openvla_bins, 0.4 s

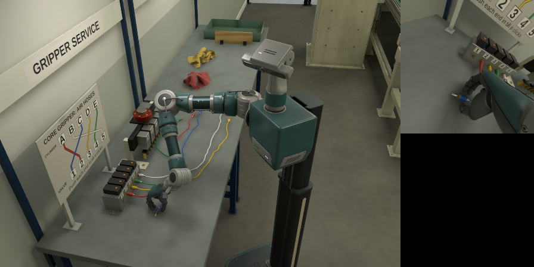R -184 322 1532, -1 85 53, -92 -22 33, 28, tips 15 25 124, 24 69 125, 6 69 125, -10 40 66, -21 39 59. Base. Camera 1164, -4 -81 -58

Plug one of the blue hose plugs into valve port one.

128 130 130 128 128 128 61 128 132 128 128 123 128 128 124 127 128 128 128 128 128 128 128 128 128
